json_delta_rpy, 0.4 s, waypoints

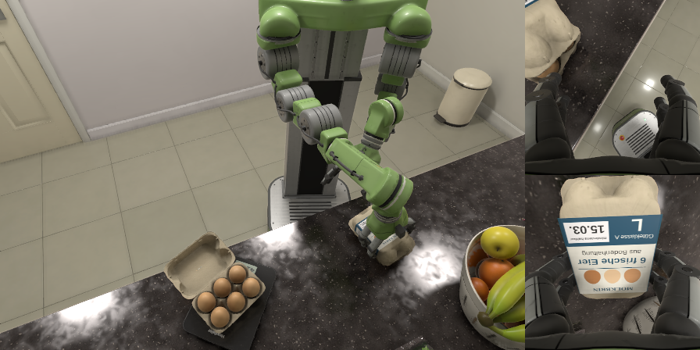R 630 75 63, -14 26 -96, -45 84 29, 95, tips 18 -56 147, 18 55 147, -18 57 147, -18 -56 146. L 457 8 39, 48 -36 -80, -60 -80 0, 126, tips 18 74 146, 18 -78 145, -18 -74 147, -18 74 147. Camera 1111 -242 860, -66 -1 -75, 0 100 -1

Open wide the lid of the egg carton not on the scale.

{"right": {"position": {"x": 4.8, "y": -8.8, "z": 11.5}, "rotation": {"roll": 14.5, "pitch": 7.6, "yaw": 1.0}, "grip": 0.63, "thumb": {"thumb_x": 0.0, "thumb_y": 26.3, "thumb_z": -1.1}, "index": {"index_x": 0.0, "index_y": -38.6, "index_z": -3.3}, "middle": {"middle_x": 0.0, "middle_y": -38.7, "middle_z": -2.3}, "ring": {"ring_x": 0.0, "ring_y": 40.5, "ring_z": -4.1}}, "left": {"position": {"x": 0.6, "y": -6.8, "z": 23.7}, "rotation": {"roll": -0.1, "pitch": 0.3, "yaw": 0.0}, "thumb": {"thumb_x": 0.5, "thumb_y": -0.8, "thumb_z": 0.4}, "index": {"index_x": 0.0, "index_y": 2.7, "index_z": 0.6}}}
